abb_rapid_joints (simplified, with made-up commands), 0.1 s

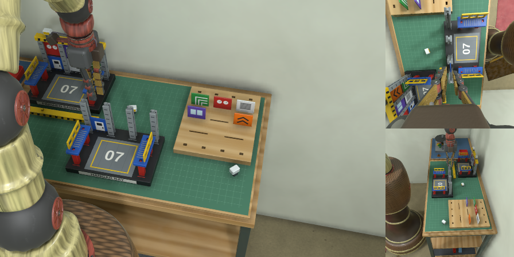R joints -8 8 32 101 0 38 101, 547 69 204, 0 0 -100, -100 4 0, 15. Torso joints 289. Base. Camera -283 -338 1094, 64 10 -76, 16 -99 1
MoveAbsJ [-7.8,7.9,32.1,101.1,-0.4,37.7,100.7], v10, fine, tool0;
g_MoveTo 15.0;
Set_torso [288.6];
Set_base [0.0,0.0,0.0];

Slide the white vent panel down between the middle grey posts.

MoveAbsJ [-2.9,8.5,30.9,99.4,-0.3,40.1,95.7], v300, fine, tool0;
g_MoveTo 18.0;
